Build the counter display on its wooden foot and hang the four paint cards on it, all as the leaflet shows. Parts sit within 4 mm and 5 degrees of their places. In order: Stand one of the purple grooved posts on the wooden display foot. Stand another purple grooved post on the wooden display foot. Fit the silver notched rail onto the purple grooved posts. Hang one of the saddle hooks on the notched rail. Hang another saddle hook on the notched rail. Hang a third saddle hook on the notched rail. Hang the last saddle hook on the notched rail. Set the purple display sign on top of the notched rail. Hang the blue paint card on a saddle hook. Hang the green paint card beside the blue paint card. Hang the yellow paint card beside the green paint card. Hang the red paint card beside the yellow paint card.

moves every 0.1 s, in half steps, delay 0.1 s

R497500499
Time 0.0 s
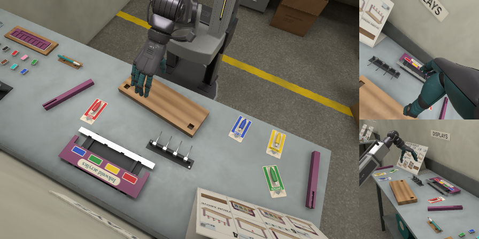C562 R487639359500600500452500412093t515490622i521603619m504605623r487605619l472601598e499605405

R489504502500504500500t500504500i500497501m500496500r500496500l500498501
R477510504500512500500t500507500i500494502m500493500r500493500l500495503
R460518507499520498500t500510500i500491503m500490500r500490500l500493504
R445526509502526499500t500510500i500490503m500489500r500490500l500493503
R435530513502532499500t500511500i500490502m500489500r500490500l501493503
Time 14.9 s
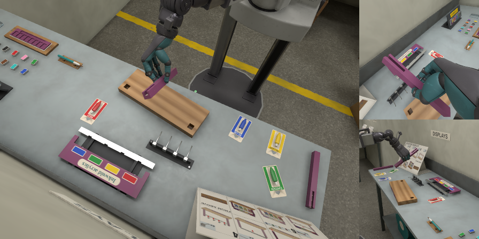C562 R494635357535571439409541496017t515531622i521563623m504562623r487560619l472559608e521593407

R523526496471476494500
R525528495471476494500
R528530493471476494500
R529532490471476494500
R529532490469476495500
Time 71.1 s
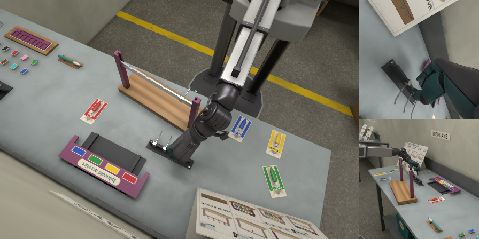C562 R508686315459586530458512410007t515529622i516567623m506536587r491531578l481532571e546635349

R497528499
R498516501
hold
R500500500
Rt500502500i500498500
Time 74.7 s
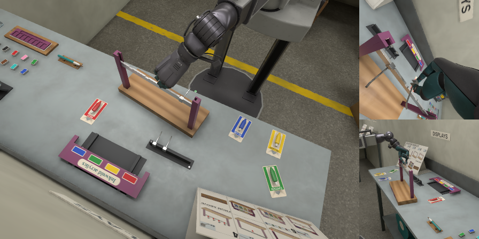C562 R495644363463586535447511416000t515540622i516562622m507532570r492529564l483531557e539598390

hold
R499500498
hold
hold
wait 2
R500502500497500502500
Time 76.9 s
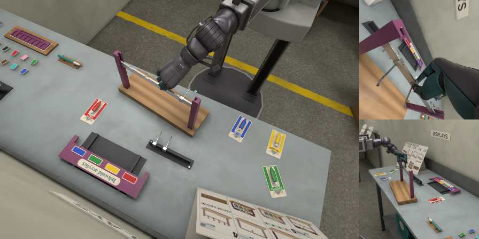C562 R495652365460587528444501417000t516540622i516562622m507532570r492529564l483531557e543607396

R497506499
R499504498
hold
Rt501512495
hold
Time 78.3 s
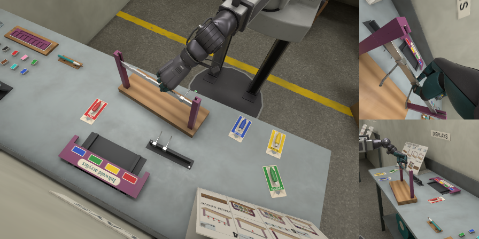C562 R495653365460587528444501417000t516538622i516564622m507532570r492529565l483531557e543608396

Rt500495500i499505501m500500501r500500501l500500501
Rt500488500i500507501m500500503r500500504l500500502
Rt500488500i500507500m500502511r499502509l499500509
Ri500504500m500501508l499500506
Ri500501500r499502507l500501509
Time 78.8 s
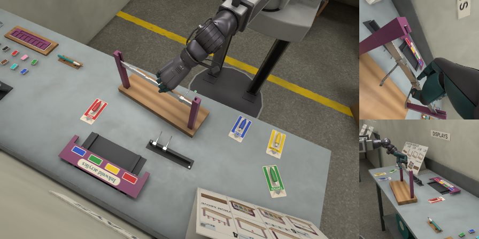C562 R495653365460587528444501417011t515526622i515572623m507533579r492530573l482531563e543608396

Ri500499500m499501505r500501505l500502506
Rm499501505r500501503l500501505
hold
R497490499m500501503l500500502
R497470499m500501502
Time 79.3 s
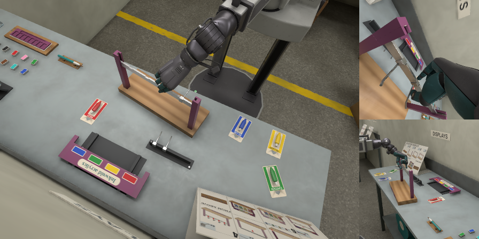C562 R495653365460587528444501417013t515525622i515571623m506534584r492531578l482532569e543608396

R497456488498500497500m500501502
R496454463496498489500m500502502
R495474438494496478500t500503500i500495500m500501501
R493510418490494471500t500503499i500493499
R492540412488494468500t500508498i501489498m500499497r500499497l501500498
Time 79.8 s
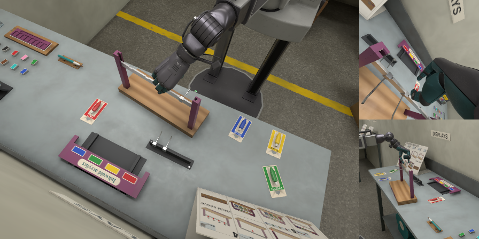C562 R495646353472593523447505415009t515527622i515567623m506536587r492531578l482532570e535599387

R493560418490496468500t500502500i500499500m500501500r499500500l500501501
R493572425489496469500t500501500i500501500m500500501l500501501
R492580432489496469500t500503499i500498500m500499498r500499498l501500499
R494582439490496471500t500499501i500503501m500500501r501500500l500500501
R496584439488496472500t500501500i500502500
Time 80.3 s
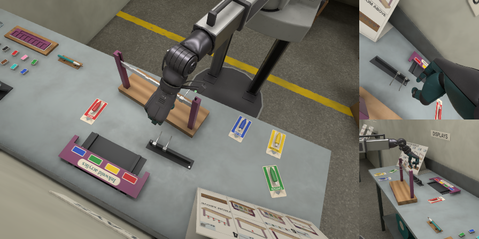C562 R494663334496599515452511413002t515531621i516562622m506535585r491531577l482532569e523608374

R499580444487496475500t500498501i500503500r500500501
R504574456489496478500
R505562469490496483500
R505548481491498489500
R504530491494500494500
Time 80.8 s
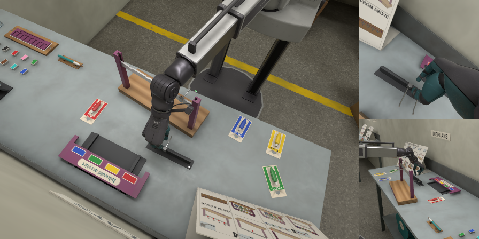C562 R496681321515599506458512410006t515530622i516566622m506536587r491531578l481532571e512626365

R502514499498500497500
hold
hold
hold
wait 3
R499516498
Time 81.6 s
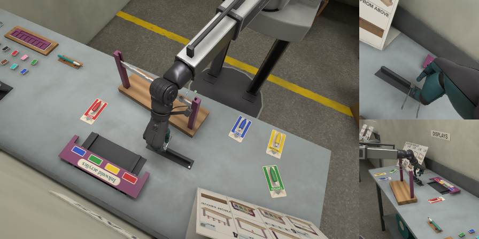C562 R496684321517598504458511410006t515530622i516566622m506536587r491531578l481532571e511630365

R502532499i499504500
R500534500i500501500
R500530500i500501500
R499518498
hold
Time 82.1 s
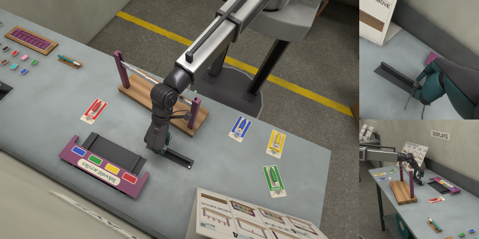C562 R497692320518598504458511410007t515529622i516567622m506536587r491531578l481532571e511636364

R498500501
Rt500502500i500506501
Rt500504500
Rt500504500
Rt499504500i499501500
Rt499504500
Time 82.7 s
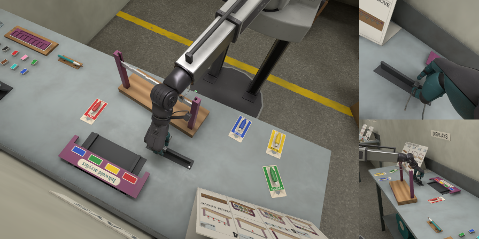C562 R496692320517598504458511410006t515533622i516573623m506536587r491531578l481532571e511636364

Rt500503500
Rt500503500
hold
Rt500501500
Rt501503498i501491499m500500499r500500499l501500499
Rt501507497i501486498m500498496r500499496l501500497
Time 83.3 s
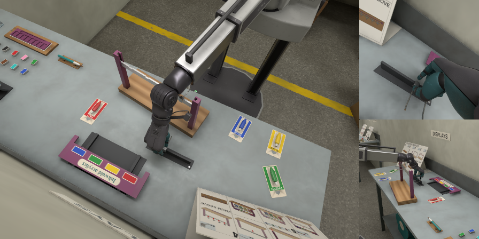C562 R497692320517598504458511410003t515536622i515573623m506536587r491531578l481532571e511636364

Rt502510496i502485498m500498496l502499496
Rm500498496r500499496l502499496
Rm500498496r500499496l502500496
R499498498t501512496i501491498m500498496r500499496l501499496
R500486500t501513496i501491498m501499496r500499496l501499496
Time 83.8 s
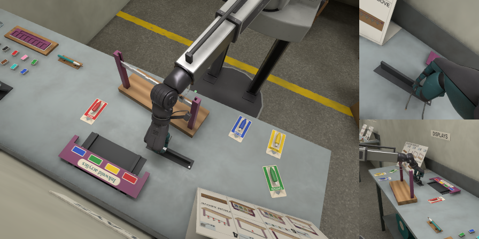C562 R496692320517598504458511410000t516538621i516561622m506534582r492530574l483531565e511636364

R500470500i501491498m501499496r500499496l501499496
R498460501m500499496r500499496l501500497
R495454503m500499496r500499496l500500497
R488442514499500498500m500499496r500499496
R477430528499502498500m500499496r500500496l500501498
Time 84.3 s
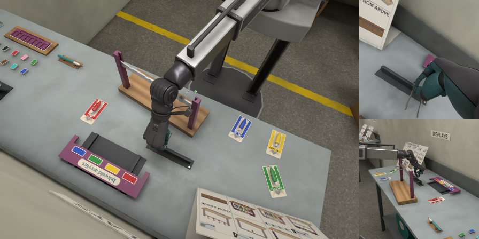C562 R496683321517598504458511410000t515539622i516561622m507533577r492528568l484530559e511629365

R467428543502504499500
R460428554502504499500m500500497r500500497
R455430557500504500500
R453430558500506500500m500500497r500501498
R456430559502506499500
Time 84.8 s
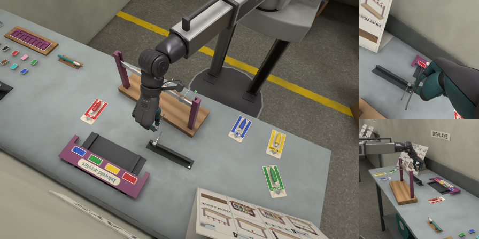C562 R486662335518598503455511411000t515539622i516561622m507532572r492528565l483531556e503609379

R461430560502504499500
R468436568502504499500
R476446577502506499500
R489462586502506499500
R497478593500506500500
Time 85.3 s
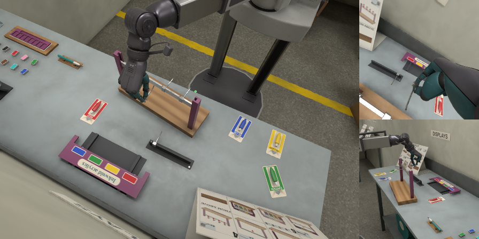C562 R478646352519598503451512414000t515539622i516561622m507532570r492529564l483531556e498597392

R502496585500506500500
R502506573
R501510553500502500500
R501510537500502500500
R499508517
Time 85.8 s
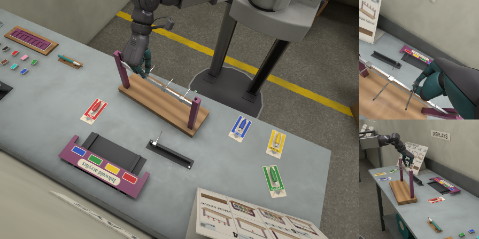C562 R479644374518598501447510416000t515539622i516561622m507532570r492529564l483531556e502596413

R498504504
hold
hold
hold
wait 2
R500502500500502500500
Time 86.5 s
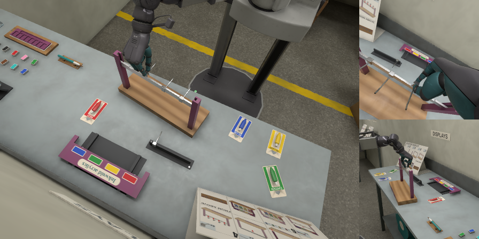C562 R478645375518598501447511416000t515539622i516561622m507532570r492529564l483531556e502597414

R500506500500504500500
R500510500498504501500
R500512500
R500512500500502500500
R499510498
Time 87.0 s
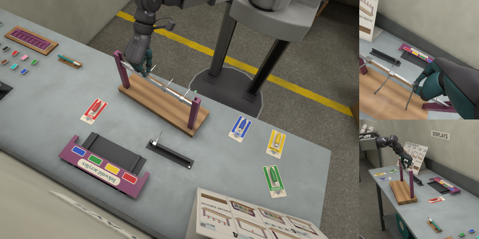C562 R479647376518598500445510417000t515539622i516561622m507532570r492529564l483531556e503598414

R499510498
R499510498
R500510500
R500512500
R499512498
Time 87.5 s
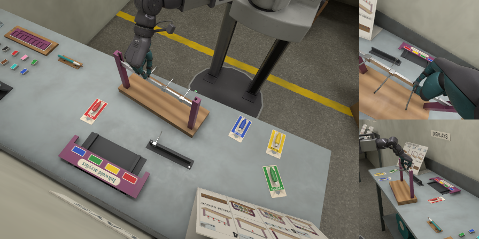C562 R479650376518598500444510418000t515539622i516561622m507532570r492529564l483531556e503601414

R499510498
R500510500
R500512500t502514495
R499508498
R499504498
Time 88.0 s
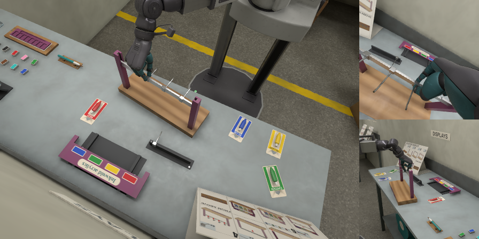C562 R479653376518598500444510418000t515540622i516561622m507532570r492529564l483531556e503603414

hold
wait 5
Rt501507497i501495499
Rt500501500i500499500r500500501
Rt500499500i500501500r500500501
Rr500500499
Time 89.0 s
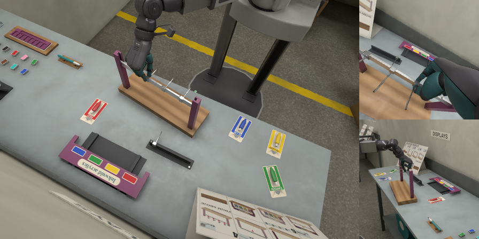C562 R479653376518598500444510418000t515538622i516563622m507532570r492529565l483531557e503603414

Rt500499500i500501500r500500499
Rt500499500i500501500
Rt500495500i499505501m500500501r499500500
Rt500488500i499509501m500500506r499500503l499500502
Rt500484499m500502511r500499506l499500509
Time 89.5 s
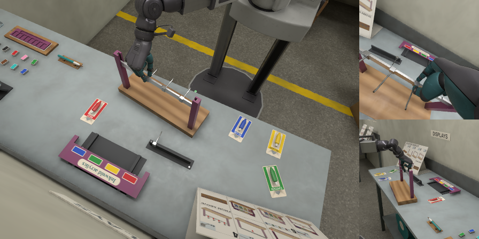C562 R479653376518598500444510418000t515535622i515566623m507532571r492529565l483531557e503604414

Rt500490500i500504500m500502507r500502509l500499509
Rt500497500i500499500m500501504r500502507l500501506
Ri500499500m500501503r499502505l500501502
R499488498l500501502
R499468498t500501500m500501503r500501503l500501505
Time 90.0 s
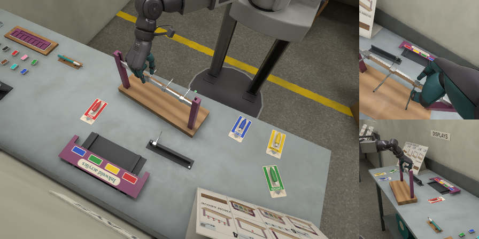C562 R479653376518598500444510418014t515524622i515571623m507534581r491531576l482532566e503604414

R500456484501498502500m500501503
R499460456503496505500m499501503
R499482428505494509500t500503500i500495499m499502504
R504520409508492509500t500502500
R507548407508492509500t500506499i501491499m500500499r500499498l500500499
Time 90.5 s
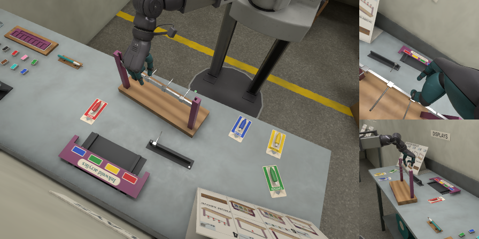C562 R479646365513599503447510416011t515526622i515568623m506536586r492531578l482532570e503596406

R509564410506492510500t500502500i500499500m501500500r500500499l500500501
R511572417506490510500i500504501
R512578423506492510500t500505499i500499500m500500499r500500499l501500500
R514580426506492510500t500500501i500502500m499500501r499500500l500500501
R517580427506492510500t500502500i500498500
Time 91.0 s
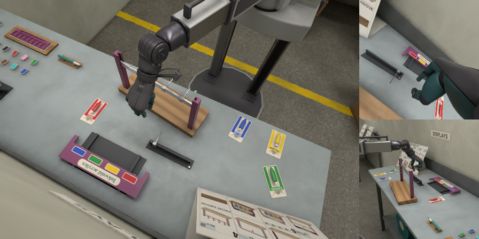C562 R481664342504599511453512413005t515531621i515565623m507536586r492531578l482532570e506609382

R518576433504492511500t500498501i500501500
R520568444504492511500
R520556455503494510500
R518542471500494507500
R511526484
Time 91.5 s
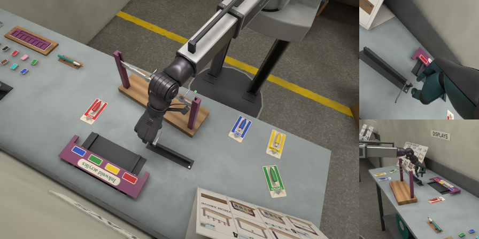C562 R486683326493598516458512410007t515529622i515566623m506536587r491531578l481532571e513627364

hold
R500502500500500500500
hold
hold
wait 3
R500516500
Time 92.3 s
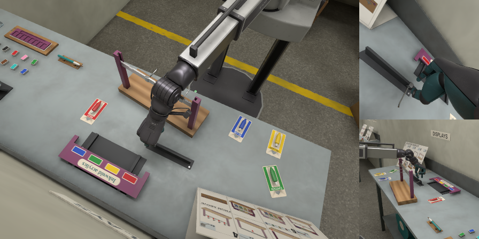C562 R487684325493598516459511410007t515529622i515566623m506536587r491531578l481532571e513628364

R500532500
R499534498
R497530499501498502500
R498518501
R500504500500500500500
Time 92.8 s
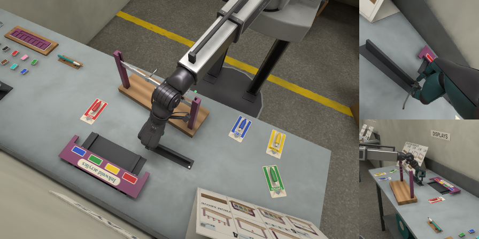C562 R487692325492598516459512409007t515529622i515566623m506536587r491531578l481532571e513635363

hold
Rt500505500i500496500
Rt500506499i501495499
Rt500506499i501495499
Rt499505500
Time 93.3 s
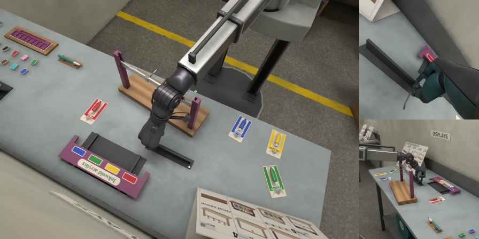C562 R487691325492598516459512409000t515534622i516562622m506536587r491531578l481532571e513635363

Rt500503500i499507501
Rt500503500
Rt500502499i499503500l501501500
Rt501506497i501494499m501499497r501499497l501500498
Rt501510496i501489498m501498496r501499496l502499496
